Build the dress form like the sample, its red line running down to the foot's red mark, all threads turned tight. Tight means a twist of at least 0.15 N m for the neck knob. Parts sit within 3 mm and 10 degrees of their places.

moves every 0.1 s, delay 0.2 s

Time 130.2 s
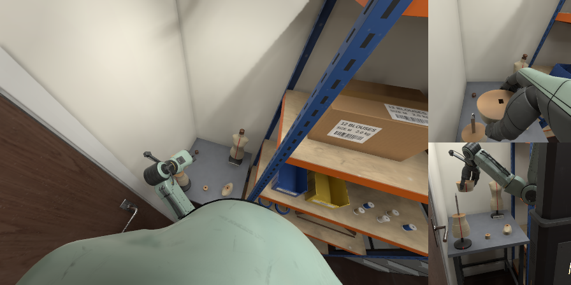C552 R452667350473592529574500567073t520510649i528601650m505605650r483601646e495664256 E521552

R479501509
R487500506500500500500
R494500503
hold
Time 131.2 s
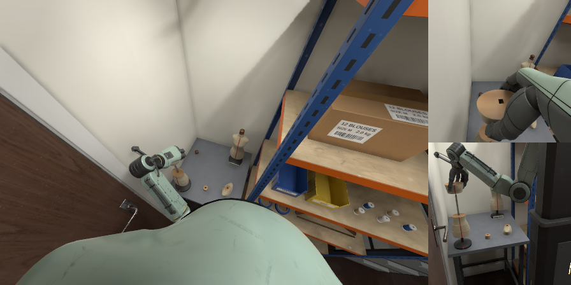C552 R439669356474592529575500566073t520510649i528601650m505605650r483601646e486662264 E521552

R500505500
R500504499
R500504499
R500505500
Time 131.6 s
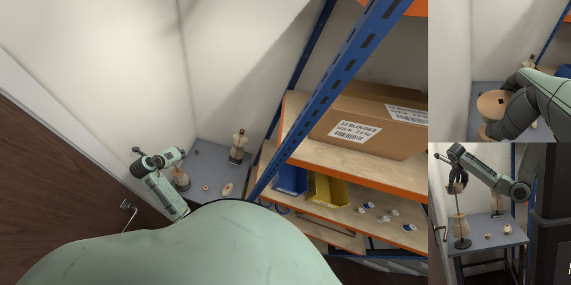C552 R439670356474592529575500566073t520510649i527601650m505605650r484600645e486662263 E521552

R500505500
R501505500
R500505500
R500505500
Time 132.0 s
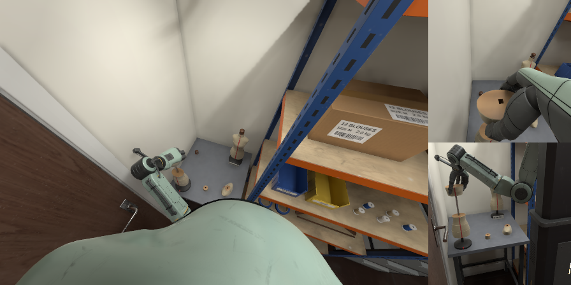C552 R439672356474592529575500566073t520510649i527601650m505605650r484600645e487662263 E521552

R500504500
R500504500
hold
hold
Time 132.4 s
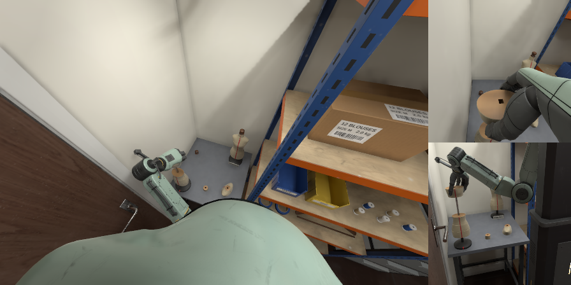C552 R439675356474592529575500566073t520510649i527601650m505605650r484600645e488662262 E521552

hold
R500508499
R500518500
R500530500
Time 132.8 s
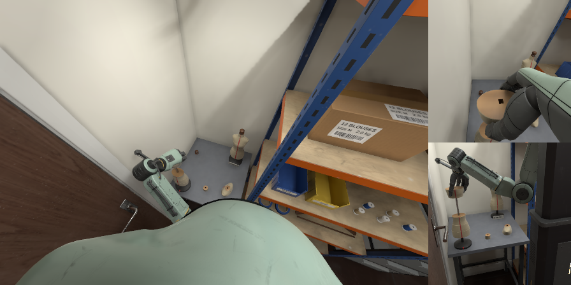C552 R439675356475592529575500566073t520510649i527601650m505605650r484600645e488662262 E521552

R500540499
R500545500
R500544500
R500536499
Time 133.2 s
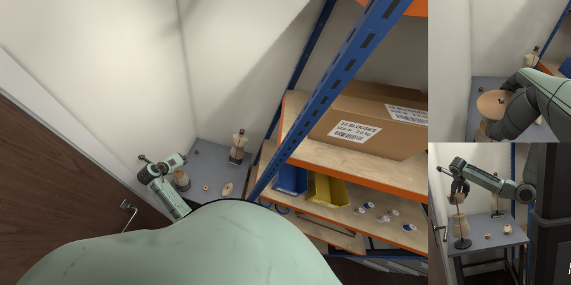C552 R439688356475592529575500566073t520510649i527601650m505605650r484600645e491663258 E521552

R500527499
R500516500
R500508500
hold
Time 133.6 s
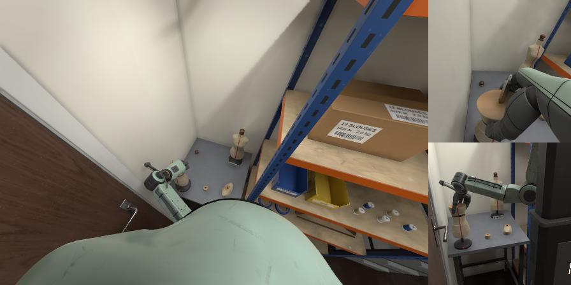C552 R439704356475592529575500566073t520510649i527601650m504605650r484600645e494664256 E521552

hold
hold
Rt499515499i500494500m501494500r501498500
Rt500501500i500500501m500499500r500500501
Rt500499500i500501500m500501500r500501500
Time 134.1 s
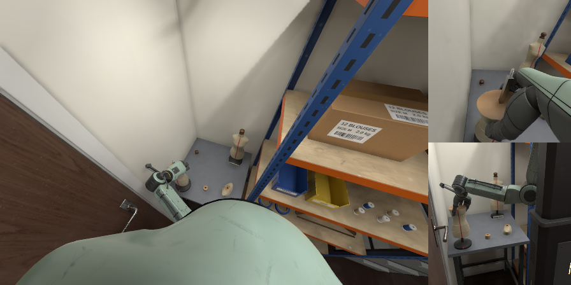C552 R439706356475592529575500566074t520510649i527601650m505605650r484601645e494664256 E521552

hold
Rt500499500i500501499m500501500r500501499
R500498499i500501500m500501500r500502500
R501493498t500495500i500505500m500505500r500506500
R503488496t500492500i500510500m500508500r500510500
R506480493t500490500i500511500m500510500r500511500
R508474492r500508500
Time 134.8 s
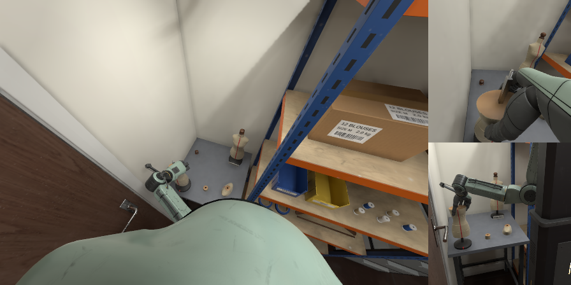C552 R439705355474592529575500566081t520507649i527605650m505608650r483604645e494664255 E521552

R506478493m501502500
R504485495m501499500
R502493498m500498500
hold
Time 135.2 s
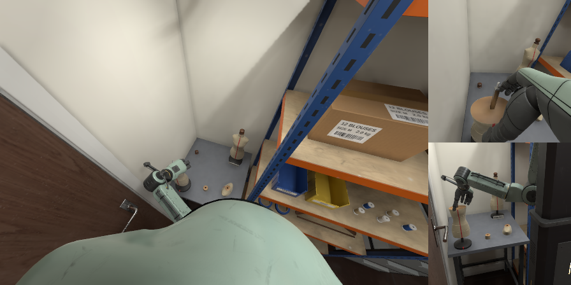C552 R442695352474592529575500566101t520497649i528615650m505617650r483615645e496664254 E521552

hold
R506502496501503501500t500502500i500499500m500499500r500498500
R513505491502506502500t500505500i500495500m500496500r500494500
R523510484503510504500t500508500i500492500m500492500r500491500
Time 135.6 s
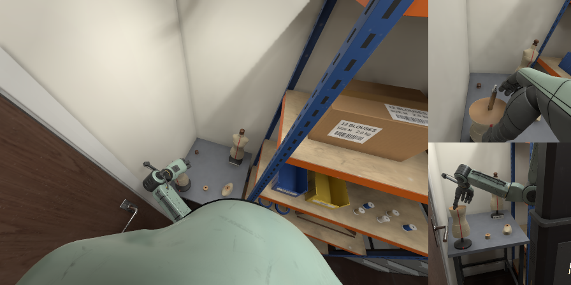C552 R442694352474592529575500566100t520497649i528616650m505616650r483616645e496665253 E521552

R532514479503514506500t500510500i500490500m500490500r500495500
R539518481502518505500t499504500i500495500m500495500r500495500
R543522485499521503500t500504500i500496500m500496500r500496500
R544526492496522501500t500504500m500499499
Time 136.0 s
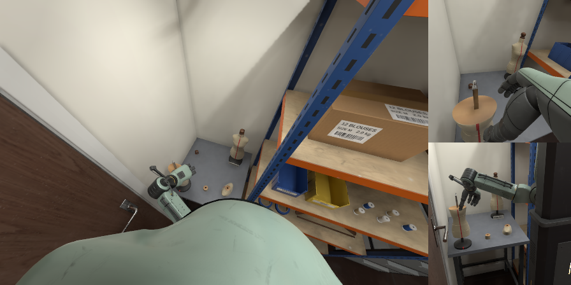C552 R452698346474589536584503555084t520505649i527607650m505608650r483608645e504665246 E521552

R544528498493523500500t500514500i500492500m500496499
R545528501491523499500t500501500i500499500m500498500
R545527502491522499500
R546527502491523500500
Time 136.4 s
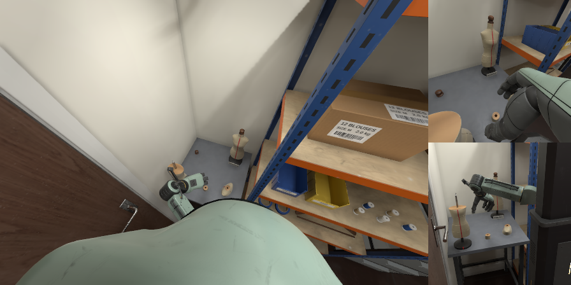C552 R472709342483591539597507524072t520512649i527602650m505604649r483604645e507665242 E521552

R546527502491523501500
R546528502491522502500t500499500
R546528503491522503500
R547528503491523504500
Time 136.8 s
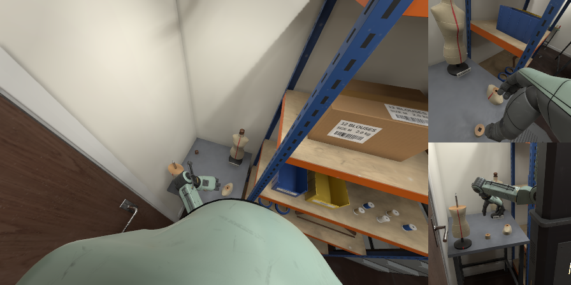C552 R492721342494595530599509489074t520510649i527603650m505603650r483604645e503665247 E521552

R547527503492522504500
R543525502493520504500
R538522502494518504500
R528516502496513502500
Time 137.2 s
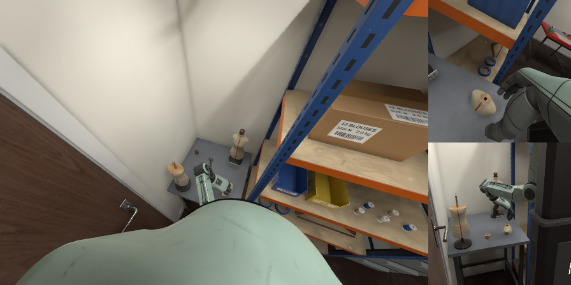C552 R513734342496598519588512455074t520509649i527603650m505603650r483604645e502664257 E521552

R518510501497508501500
R508505500499504500500
hold
R500500500500500500500
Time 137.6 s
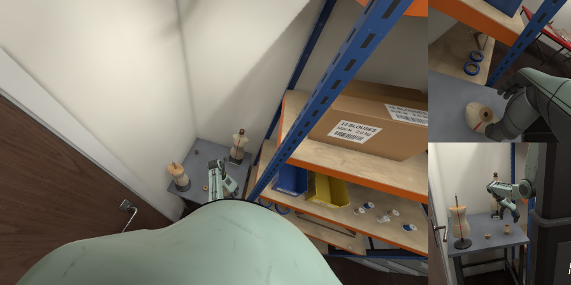C552 R526742342495599513577512437074t520509649i527603650m505603650r483604645e504663267 E521552

hold
hold
R500506501
R499513502
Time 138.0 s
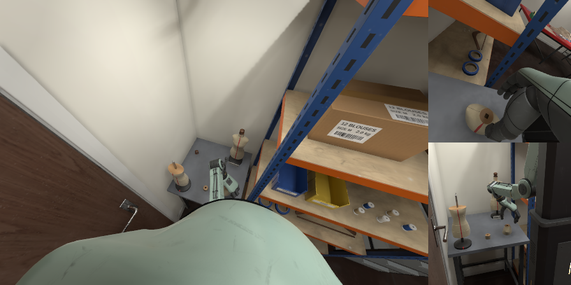C552 R527742343495599513576512436074t520509649i527603650m505603650r483604645e504663268 E521552

R498523503
R498531504
R498533505
R499531504
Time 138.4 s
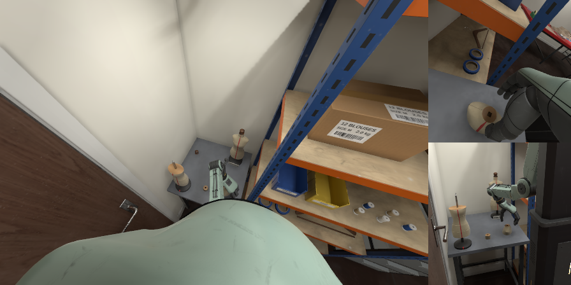C552 R526748343495599513576512436074t520509649i527603650m505603650r483604645e504662270 E521552

R499524503
R499515502
R499508502
R500505500
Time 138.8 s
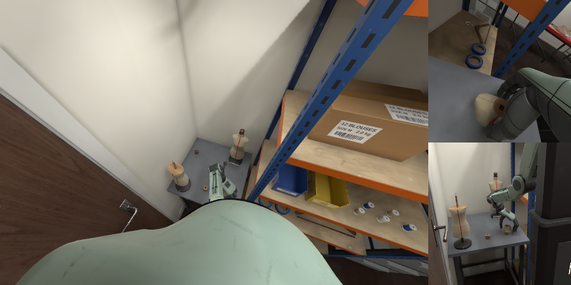C552 R525761345495599513576512436074t520509649i527603650m505603650r483604645e504660279 E521552

hold
R500501500m500501500
hold
hold
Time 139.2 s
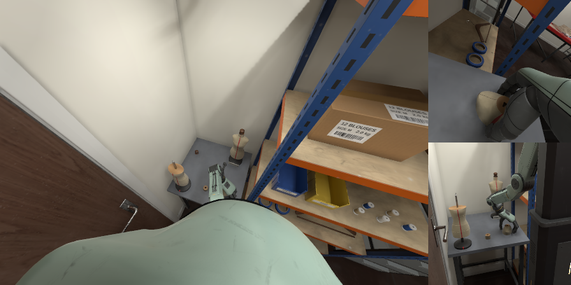C552 R525764345495599513576512436074t520509649i527603650m505602650r483604645e504659281 E521552

Rt500503500i500497500m500497501r500496500
Rt500507500i500493500m500493501r500493500
Rt500510500i500490500m500490501r500490500
Rt500511500i500489500m500488500r500489500
Rt500501500i500499500m500500499r500495500
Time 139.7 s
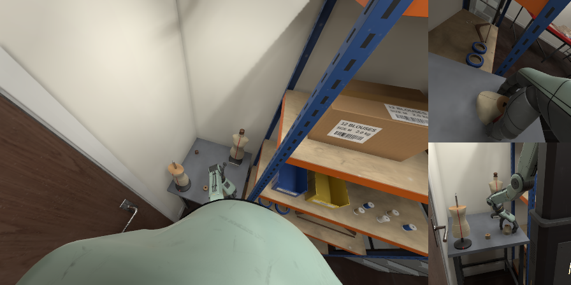C552 R525764345495599513576512436065t520514649i527598650m505598650r483599645e503659282 E521552

Rt501515498i500494499m500498499
Rt502529495i499487498m500495498
Rt502535492i499482497m500491498
Rt502533493i499481497
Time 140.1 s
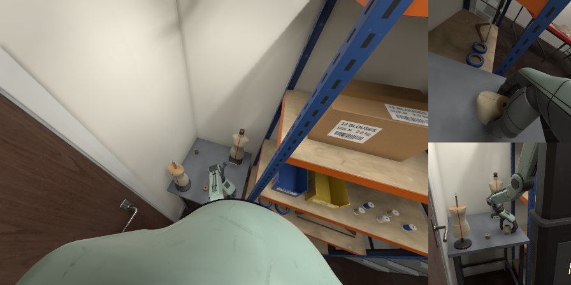C552 R525764345495599513576512436059t520517649i528595650m505596650r483592645e504659281 E521552

Rt503535492i500477496m501486498r500497500
Rr500496500
hold
Rr501495499
R500497500
R499492500500499500500
R496482501500496500500t502537491m500488497
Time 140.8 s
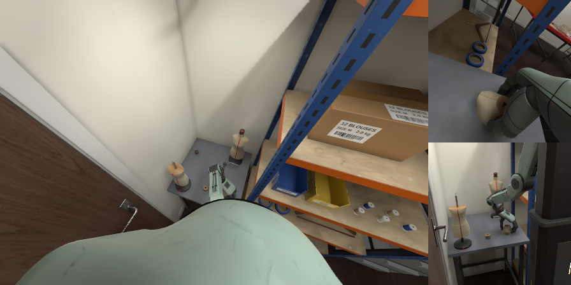C552 R525764345495599513576512436057t520518649i528594650m505595650r484589645e504659281 E521552

R491473502500492500500
R485466503500488500500
R479463504500482500500
R475462506500478500500
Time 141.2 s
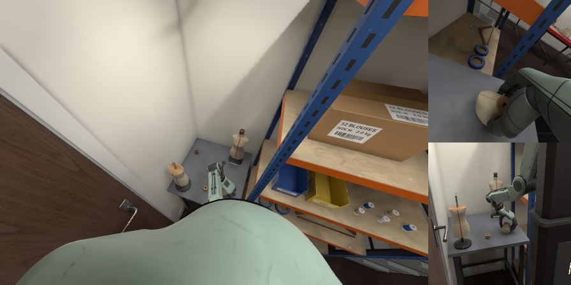C552 R523756346494599513580512441057t520518649i528594650m505594650r484589645e503661275 E521552

R473463506500477500500
R472463506500476500500
R472462507500476500500
R471463507500476501500
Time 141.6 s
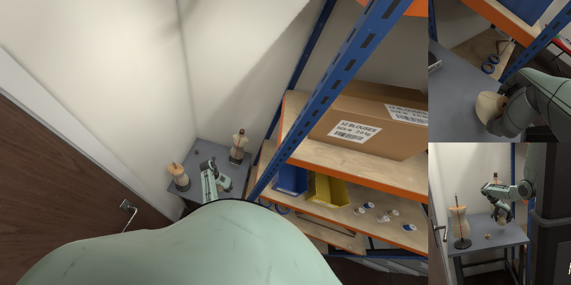C552 R513740348491599510594512467057t520518649i528594650m505594650r484589645e501663265 E521552

R471463506500476501500
R472463506500475500500
R472462507500475500500
R471463507500476501500
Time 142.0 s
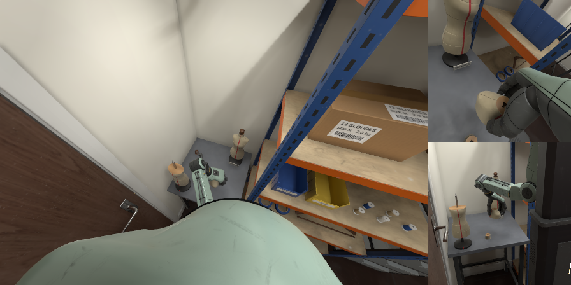C552 R500723350488599506599512503057t520518649i528594650m505594650r484589645e501664259 E521552

R471463506500476501500
R472463506500476501500
R472463506500477501500
R472463507500477500500t501537491r500497500
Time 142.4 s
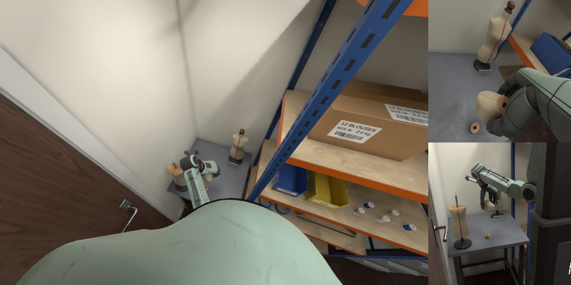C552 R488707353486599501591512539057t520518649i528594650m505594650r484589645e500664258 E521552

R472463507500476500500
R471463506500476501500
R472463506500476501500
R473465506500478501500
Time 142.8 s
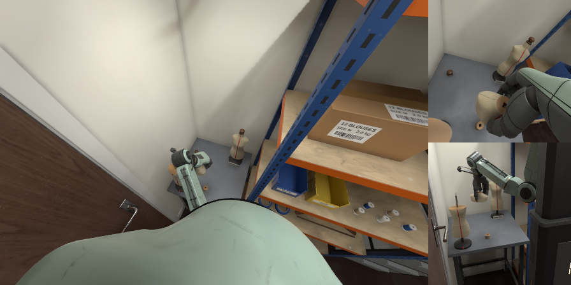C552 R475690356487599496571512569057t520518649i528594650m505594650r484589645e497664261 E521552

R476469506500480500500
R481475504500484500500
R487483503500489501500
R493490502500494501500
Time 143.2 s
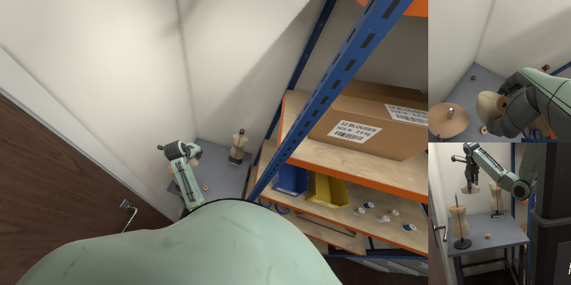C552 R463675358489599492544512589057t520518649i528594650m505594650r484589645e493662269 E521552

R498496500
hold
hold
hold
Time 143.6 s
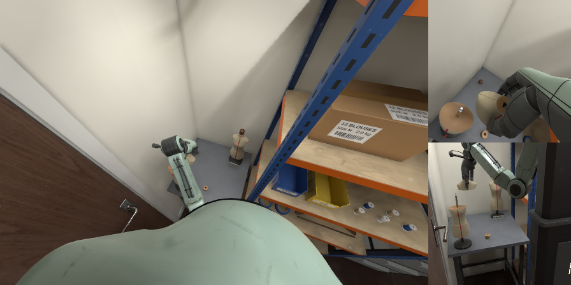C552 R460670359489599491534512593057t520518649i528594650m505594650r484589645e491661272 E521552

R495500500
R488501500499499500500
R478502499
R471502499
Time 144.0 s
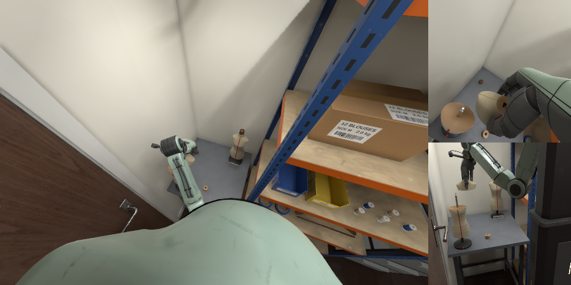C552 R458670359489599491534512593057t520518649i528594650m505594650r484589645e491661272 E521552

R469502498500500499500
R470501498
R476501499499500500500
R485501499
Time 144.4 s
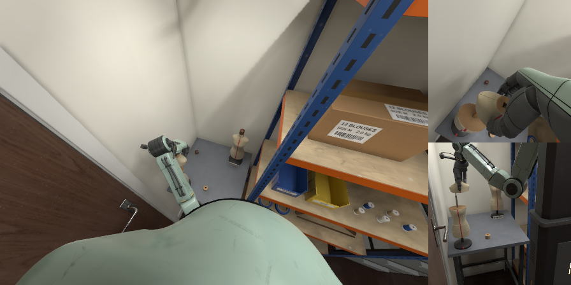C552 R446671358490599490533512594057t520518649i528594650m505594650r484589645e486659274 E521552

R493500500t500537491m501488497r500496499
hold
hold
hold
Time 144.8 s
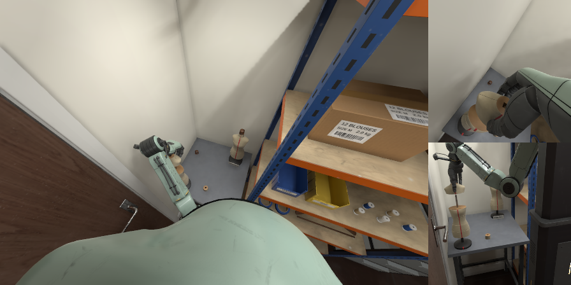C552 R440672358490599489533513593057t520518649i528594650m505594650r484589645e482658276 E521552

hold
hold
R500502500
R500504500
R500505500
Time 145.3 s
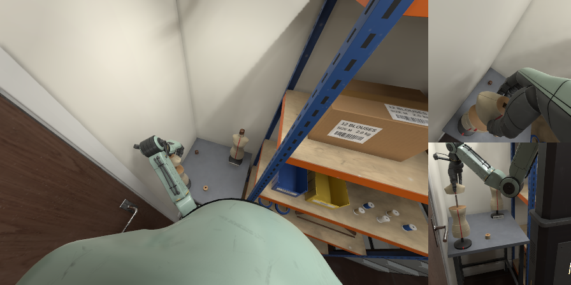C552 R440672358490599489533513593057t519518649i528594650m505594650r483589645e482658276 E521552

R500505500
R500505499
R500505499
R500505500
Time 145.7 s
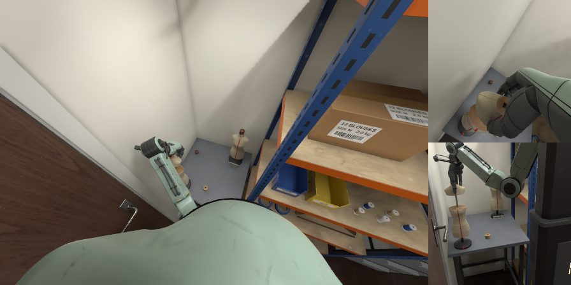C552 R440674358490599489533513593057t519518649i528594650m505594650r483589645e483658275 E521552

R500505500
R500505500
R500504500
R501504500
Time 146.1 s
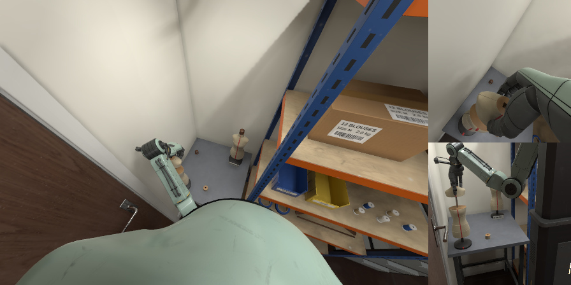C552 R440676358490599489533513593057t519518649i528594650m505594650r483589645e483659274 E521552

R501505500
hold
hold
hold
